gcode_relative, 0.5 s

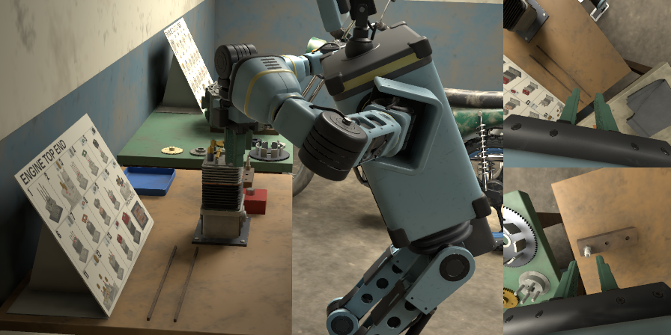R 400 -452 112, 0 0 -100, 1 100 0, 30. L 390 332 316, 0 0 -100, -56 83 0, 25. Base. Camera 292 1693 760, 4 -95 -32, -100 -6 3

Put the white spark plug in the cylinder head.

T1 G91 G1 X0.4 Y0.8 Z-41.2
